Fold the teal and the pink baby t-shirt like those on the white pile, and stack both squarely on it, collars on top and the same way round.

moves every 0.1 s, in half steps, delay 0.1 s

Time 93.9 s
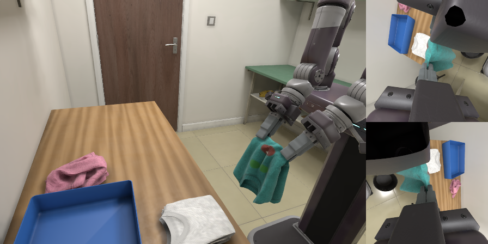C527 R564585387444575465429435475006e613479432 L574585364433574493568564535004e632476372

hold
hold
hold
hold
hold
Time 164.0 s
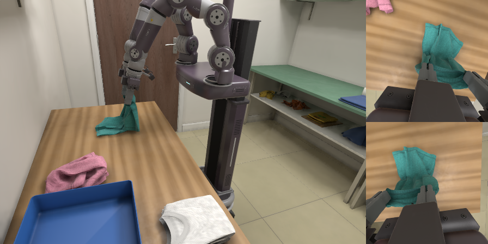C527 R433604514478597488464503593005e474489545 L443604485476597493464498593004e498492490

hold
R502498501
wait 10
R518514508502500494500 L519512506500500496500
R535528515506500492500 L536528513502500490500
R541532517506498492500 L544532514503502488500
R541530517504498491500 L544532514505502489500
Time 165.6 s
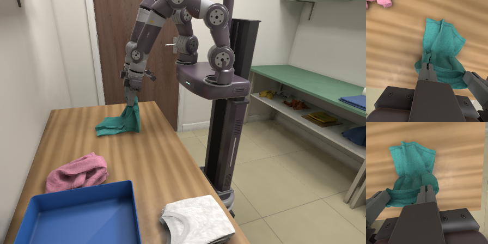C527 R437607516482598490464503593005e473490544 L447607487480598494464498593004e497493490

R542530518505500489500 L544532514505500489500
R542530518506500490500 L542530513502500490500
R541528517506500490500 L541528515502500490500
R539526516505500489500 L541526515503500488500
R539526516505500489500 L542526513503500488500
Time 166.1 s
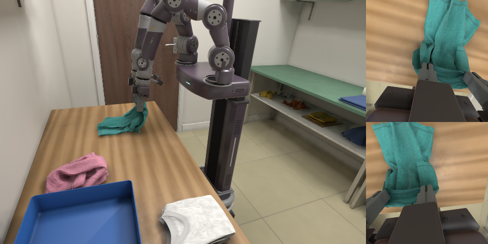C527 R447615520491599494464502593005e472494541 L457615491489599498464498593004e495496491

R540524514505500489500 L540524512505500489500
R538522514505498489500 L538522512505502489500
R537522515504498491500 L538522512502502490500
R537520515504500491500 L538522512502500490500
R535520515504500491500 L538520512504500491500
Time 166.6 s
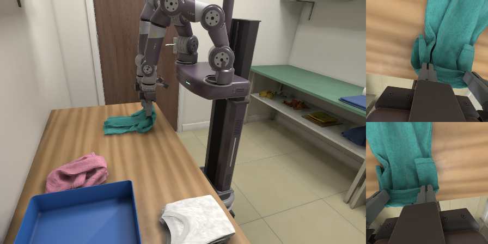C527 R457622524500600497464502593005e471497538 L467622495498600501464498593004e492499493

R533518514504500491500 L538518512504500491500
R536518513504498491500 L536518513502500490500
R536516513504498491500 L536518513502500490500
R533516514504500491500 L535516510504500491500
R531514513504500491500 L535514510504502491500
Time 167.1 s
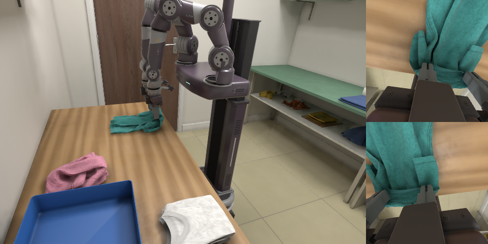C527 R465627527507600501464502593005e471502537 L475627498506600504464498593004e491503494

R530512512504500491500 L531512509503502493500
R520506508 L521508507502500494500
L510502502
hold
hold
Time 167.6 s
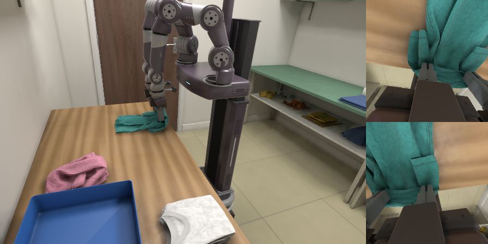C527 R471630529514599503465502594005e472504536 L482630500512599507464498593004e491505495

R502500501
R502500501500498500510 L503500499498500499511
L504498500
R504498502502500501516 L506498502500502500515
R506496502 L506498502
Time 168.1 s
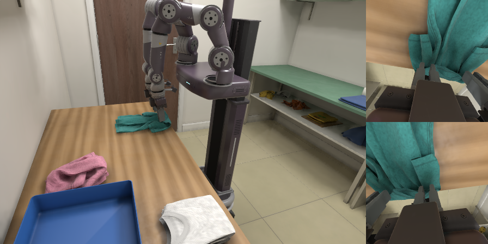C527 R471630530514599503464502593028e472504536 L482630500512599507464498593028e491505495

R504496502500500500503 L504496500500500500504
R501488503 L503488497
R498480506500500500504 L502478494498500499503
R494468510502500501500 L502468490
R488458514502500501503 L502458484498500499503
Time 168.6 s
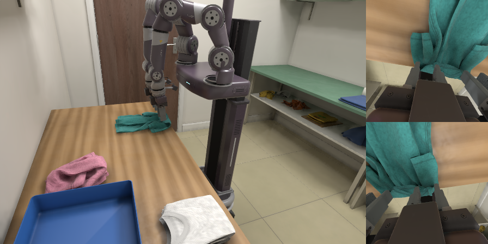C527 R471627531514599504464501593037e472502537 L483627499513599506464499593037e492503495

R484456517502500501500 L503456477
R484460517 L501460477498500499500
R482468516502496501500 L498468473497502501500
R478476517501490503500 L496476472499508502500
R474482515498488504500 L493482469499512502500
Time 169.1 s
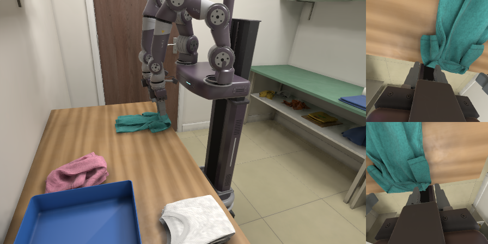C527 R466616535513599505462500593040e473493543 L483616493512599505465499594040e497494490

R469484513498490504500 L489484465498512504500
R462484512498490504500 L484484461498512504500
R458484513499488502500 L479484457498512504500
R453486513499488502500 L474486452498510504500
R450488512498488504500 L471488451499510502500
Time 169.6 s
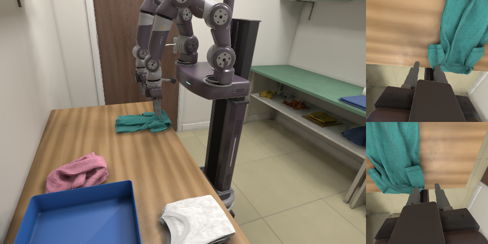C527 R456612538510599504452501588040e471490549 L478612482509599504476498597040e500491484

R443488511498488504500 L468490448499512502500
R441490512498490504500 L466490442498512504500
R439494511498490504500 L464492440498510504500
R435496510498488504500 L461494438498510504500
R454496507 L473498456498508504500
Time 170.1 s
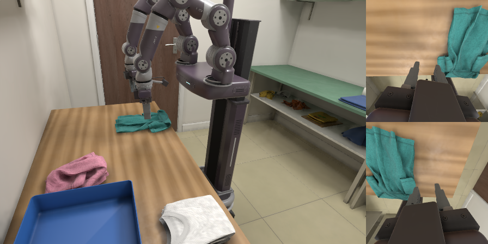C527 R440610541508600503443502582040e465491553 L468610466507600504487497599040e498492476

R483498504499498502500 L490498483
R499498502 L501498498
hold
hold
hold
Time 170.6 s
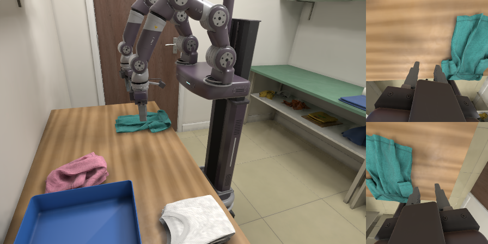C527 R435610542506600502441502581040e463492555 L466610462506600503489498599040e497494473

L500500500
R501500498 L500500500
hold
R500498500
hold
hold
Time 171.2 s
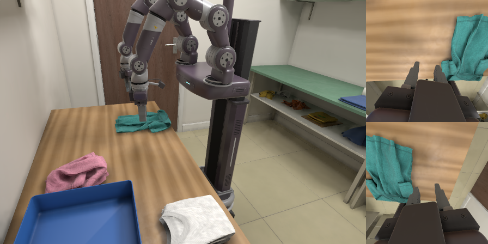C527 R435610541506600502441502581040e463492554 L466610462506600503489498599040e497494473

R494500493500486500500 L484500506500516500500
R486502486499472502497 L469502513499530502500
R484502482497468501500 L464504513499534502500
R486504481497470501500 L464504513501534503497
R486506481497470503500 L466504514501534503500
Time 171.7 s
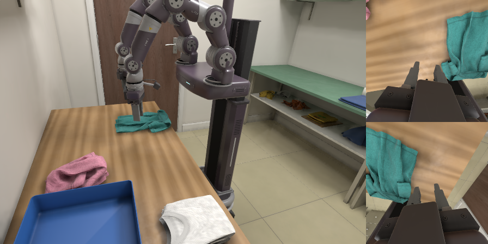C527 R432611538506600503427502568037e462494553 L459611464506600501510498599040e494496474

R488506482497468503500 L470506514500534504500
R489508480499468502500 L470508514500534504500
R491510481499468502497 L470508516501534503500
R491510481497470503497 L472512516501534503500
R492512482497470503500 L472512514500534504500
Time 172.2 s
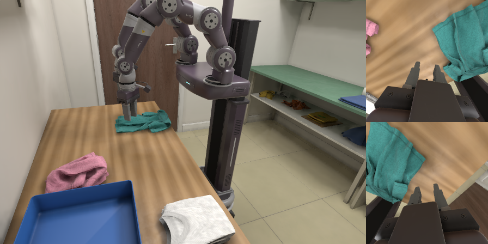C527 R428614533503600502410502543034e460497549 L450614468504600501542498591037e489500477

R492512482497468501500 L474512515500534504497
R493512480499468502500 L475512518499534502500
R495514481498470504500 L478514517499534502500
R497514481497470501497 L480514518501534503500
R497514481497470501497 L480514518500532504500
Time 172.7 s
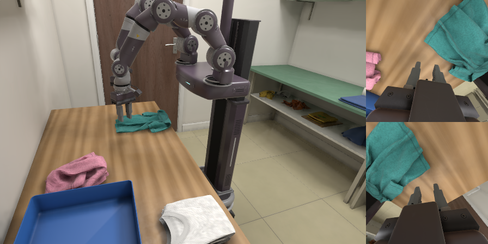C527 R426617528501600502402501518034e458501546 L443617472502600500567499575034e484505479

R497514481497470503500 L480514518500532504500
R501518481497474501500 L482518518501530503500
R502520479500478500500 L482518518500524500500
R500522478500480500500 L485522520500522500500
R500524478499480502500 L485526520500522500500
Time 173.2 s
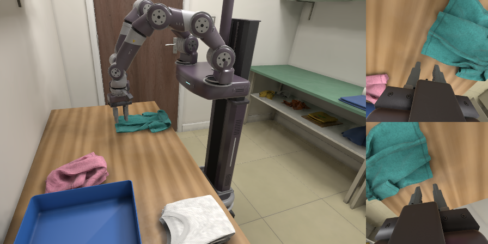C527 R425623522501600500401501490031e457506542 L437623477501600500586500551034e480510482

R504526480499480502500 L485526520499522502500
R506526481500482500500 L488526519501520503500
R505516489500490500500 L495516513502514501500
hold
R503498499
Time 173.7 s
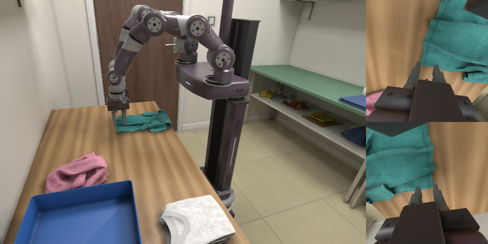C527 R426629517500600501403500476031e456512538 L434629481500600500594499535034e476517485

hold
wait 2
R501498503 L503498499
R501496503
hold
hold
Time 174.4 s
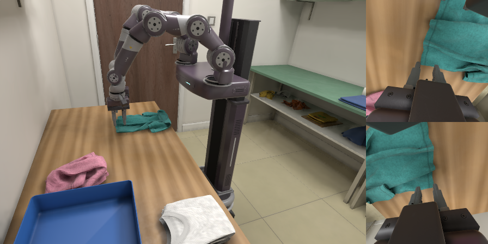C527 R426629517500600500403500476031e456512538 L434629481500600500593500536034e476517484

hold
R504512502 L502510501
R503526503 L499524502
R503530503 L499530502
R503526503 L501526503
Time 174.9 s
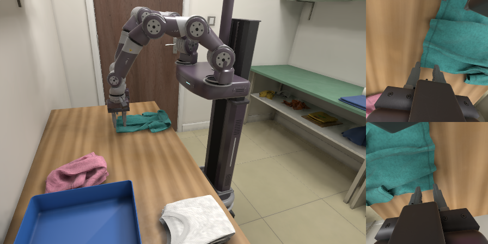C527 R426633518500600500403500476031e455514537 L434633481500600500593499536034e476519484

R503522503 L501522503
R501518503 L501518503
R502518501 L502518501
R502516501 L502514501
R502510501 L503510499500500500497
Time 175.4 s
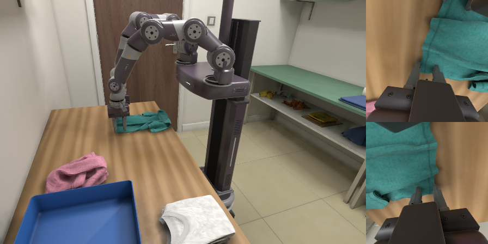C527 R426639518500600500403500476031e453519536 L433639482500600500593500536034e474524485

R502506501 L503508499
R502504501
R502504501 L502506501
hold
R502504501500500500494 L502506501500500500494
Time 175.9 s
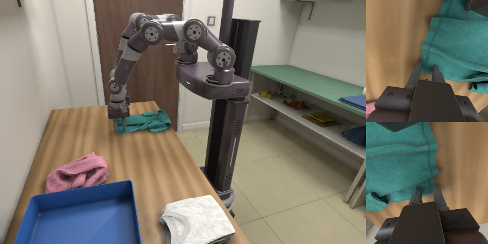C527 R426639518500600500403500476031e453520536 L433639481500600500593500536031e473525485

hold
hold
hold
R502504501500500500495 L502506501499500502495
hold
R502504501500500500494 L503506499500500500494
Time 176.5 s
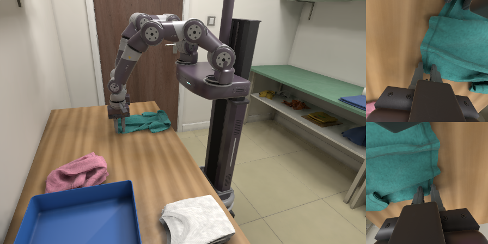C527 R426639518500600500403500476021e453520536 L433639482500600500593500536021e473525485

hold
R502504501500500500495 L502506501500500500495
hold
R502504501500500500495 L503506499500500500494
R502504501500500500495 L503506499500500500494
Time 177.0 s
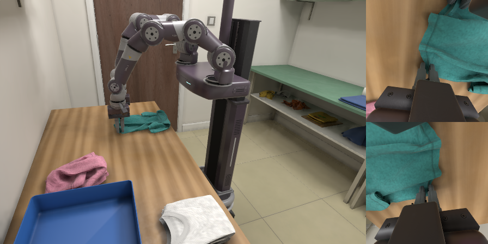C527 R426639518500600500403500476011e453520536 L433639482500600500593500536011e473525485

R502502501 L503504499
hold
R502500501
L503502499
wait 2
R495488507500498500500 L508490490
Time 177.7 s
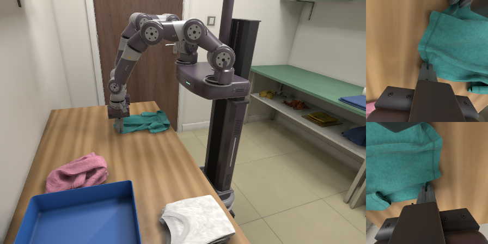C527 R426639518500600500403500475004e453520536 L433639481500600500593500536004e473525485

R488476512500494500500 L516478478
R489468517500494500500 L517468475
R491464516500494500500 L518464477
R492464514500494500500 L517464481
R492462514500494500500 L516462483
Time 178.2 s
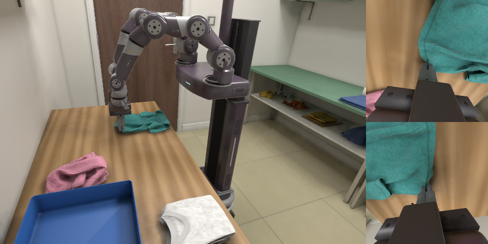C527 R424633521500600500404500471004e453515539 L437633477500600500593500536004e476519482

R495460513500494500500 L517462485
R495460511500494500500 L518460488
R497458507500494500500 L516458492
R500458506502494501500 L515458495
R501456507501496503500 L514456497499500502500
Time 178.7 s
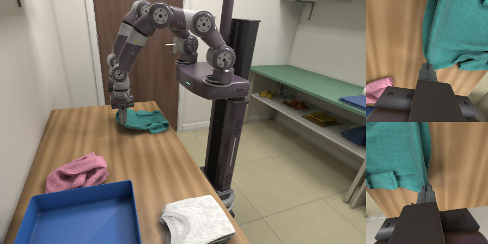C527 R422622524500600500406500465004e455507543 L441622473500600500593500536004e481509480

R504454506498498506500 L514454502498500506500
R510452506497500507500 L516452504497500507500
R514448508497500507500 L516448502497500507500
R516446509498500506500 L516444502498500506500
R518446510498500506500 L517444505498500506500
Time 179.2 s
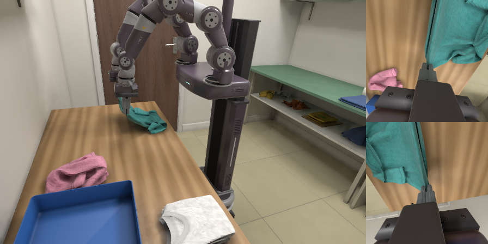C527 R423608526494600497407494464004e462496548 L445609473494600498593507536004e490498481

R520444508499500508500 L519444506497500507500
R520442508499500508500 L519444506497500507500
R522442509498500506500 L521442507498500506500
R522444509498500506500 L521444507498500506500
R520446508498500506500 L519446506498500506500
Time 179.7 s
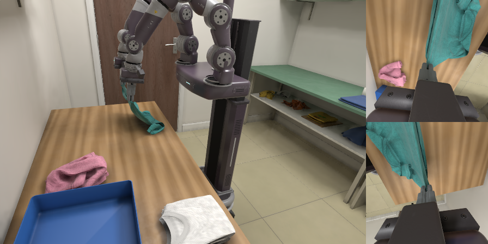C527 R429593528487599495408486464004e473484554 L450593475487599496592514535003e502486484

R520446508497500507500 L517446505498500506500
R518448508496500509500 L519448506497500507500
R518448508498500510500 L519448506495500511500
R518448508498500510500 L519448506495500511500
R518448508495500511500 L519448506495500511500
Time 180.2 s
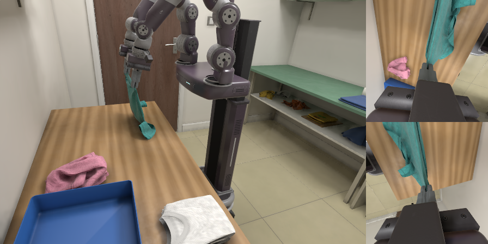C527 R434579530479597492409478465004e487475561 L455579476479597492591523535003e517477486

R518450508495500511500 L519450506495500511500
R518450508495500511500 L519450506496500509500
R518450508497500512500e547480528 L519450506496500509500
R518450508497500512500 L518450508495500511500
R518452508496500509500 L518450508495500511500
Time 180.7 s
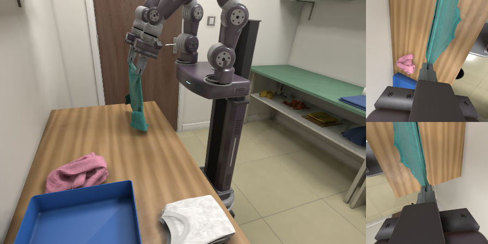C527 R438565532468594488412466466004e501470570 L460565478469594488588533534003e533472488

R518452508496500509500 L519450506495498511500
R518450508495500511500 L519452506495500511500
R518454508495500511500 L519456506496500509500
R510472506e523490518 L511472505498500506500e522494498
Re504494502 Le506492500
